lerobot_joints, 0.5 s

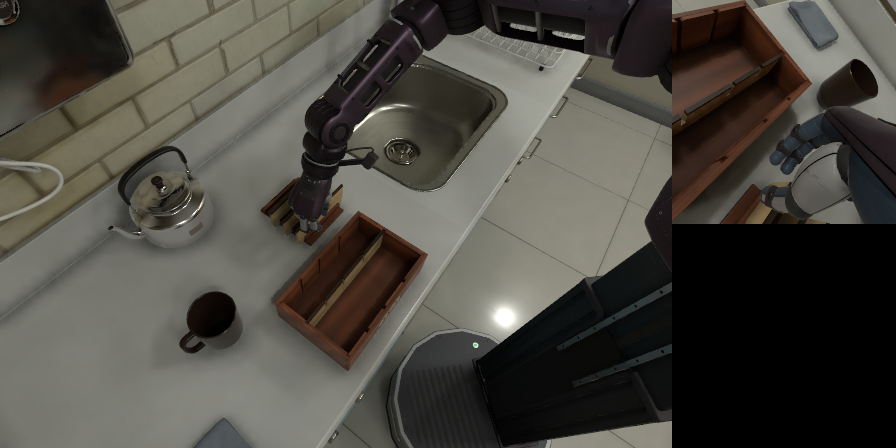R joints 71 59 -107 85 96 -35 -34, 465 -284 115, -13 -20 -97, 58 78 -24, 18, tips 12 24 105, 20 55 106, 6 55 105, -8 34 56, -18 33 50. Torso joints 915. Base. Camera 501 129 727, -9 -54 -84, -99 13 2
{"j1.pos": 71.4, "j2.pos": 59.0, "j3.pos": -107.4, "j4.pos": 85.0, "j5.pos": 96.5, "j6.pos": -35.3, "j7.pos": -33.8, "grip.pos": 23, "thumb_x.pos": 12.3, "thumb_y.pos": 23.8, "thumb_z.pos": 104.8, "index_x.pos": 19.9, "index_y.pos": 54.8, "index_z.pos": 105.5, "middle_x.pos": 5.6, "middle_y.pos": 54.7, "middle_z.pos": 104.9, "ring_x.pos": -8.1, "ring_y.pos": 33.9, "ring_z.pos": 55.6, "little_x.pos": -18.1, "little_y.pos": 32.9, "little_z.pos": 49.7, "t1.pos": 915.3, "forward.pos": 0.0, "left.pos": 0.0, "turn_left.pos": 0.0}

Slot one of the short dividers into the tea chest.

{"j1.pos": 69.2, "j2.pos": 61.6, "j3.pos": -107.3, "j4.pos": 84.7, "j5.pos": 56.8, "j6.pos": -31.9, "j7.pos": 46.8, "grip.pos": 23, "thumb_x.pos": 12.2, "thumb_y.pos": 23.8, "thumb_z.pos": 104.8, "index_x.pos": 19.6, "index_y.pos": 55.0, "index_z.pos": 105.7, "middle_x.pos": 5.6, "middle_y.pos": 54.8, "middle_z.pos": 104.9, "ring_x.pos": -8.1, "ring_y.pos": 33.8, "ring_z.pos": 55.6, "little_x.pos": -17.9, "little_y.pos": 33.0, "little_z.pos": 49.7, "t1.pos": 915.3, "forward.pos": 0.0, "left.pos": 0.1, "turn_left.pos": 0.0}
